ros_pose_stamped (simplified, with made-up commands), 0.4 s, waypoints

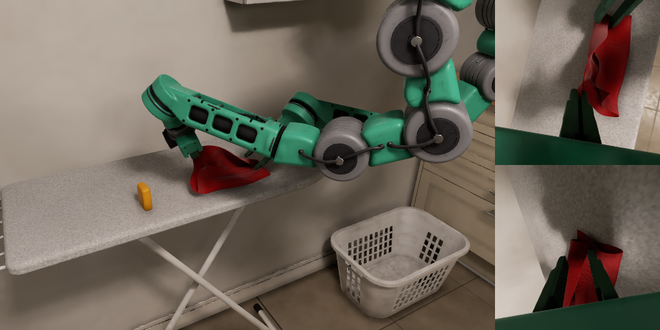R 434 176 908, 64 8 -77, -76 -9 -64, 34. L 482 336 965, 29 -48 -83, -87 24 -44, 2. Base. Camera -310 908 1453, 64 -61 -47, -69 -72 0
right_pose: {position: {x: 0.4342, y: 0.1756, z: 0.9081}, orientation: {x: -0.703, y: 0.624, z: -0.226, w: 0.255}}
right_gripper: {position: 0.0340}
left_pose: {position: {x: 0.4815, y: 0.3355, z: 0.9649}, orientation: {x: 0.545, y: -0.786, z: 0.290, w: 0.019}}
left_gripper: {position: 0.0018}
base: {forward: 0.0000, left: 0.0000, turn_left: 0.000}

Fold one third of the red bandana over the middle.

right_pose: {position: {x: 0.4333, y: 0.1654, z: 0.9070}, orientation: {x: -0.674, y: 0.655, z: -0.238, w: 0.245}}
left_pose: {position: {x: 0.4815, y: 0.3355, z: 0.9647}, orientation: {x: 0.545, y: -0.786, z: 0.290, w: 0.019}}
left_gripper: {position: 0.0000}
base: {forward: -0.0002, left: -0.0004, turn_left: 0.000}
